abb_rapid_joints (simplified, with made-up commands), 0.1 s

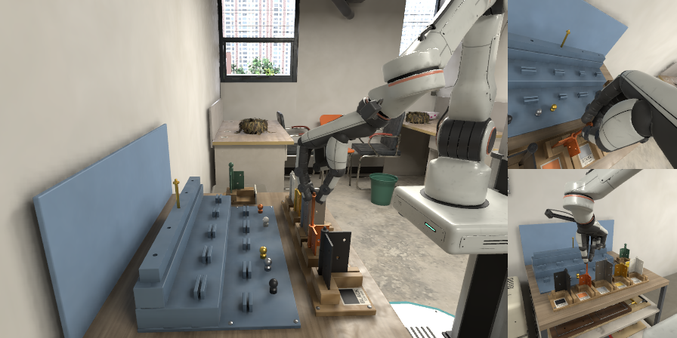R joints -40 4 119 -69 73 92, 517 193 119, 8 -3 -100, 70 -71 8, 2, tips 21 55 177, 33 79 178, 8 79 178, -15 61 80, -31 60 72. Torso joints 485. Base. Camera 675 801 359, -3 -96 -29, -100 4 0
MoveAbsJ [-40.4,4.1,118.7,-68.5,73.0,91.5], v10, fine, tool0;
g_MoveTo 2.3;
Set_thumb [20.9,55.2,176.5];
Set_index [33.4,79.1,177.9];
Set_middle [8.4,78.6,178.0];
Set_ring [-14.5,60.9,79.6];
Set_little [-31.3,59.6,72.2];
Set_torso [485.0];
Set_base [0.0,0.0,0.0];

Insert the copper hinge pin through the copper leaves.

MoveAbsJ [-40.5,4.8,119.3,-68.7,71.8,93.1], v30, fine, tool0;
g_MoveTo 0.0;
Set_thumb [22.5,69.0,171.7];
Set_index [31.6,71.4,175.1];
Set_middle [8.4,73.3,175.7];
Set_ring [-14.0,60.6,79.1];
Set_little [-30.5,59.2,72.5];
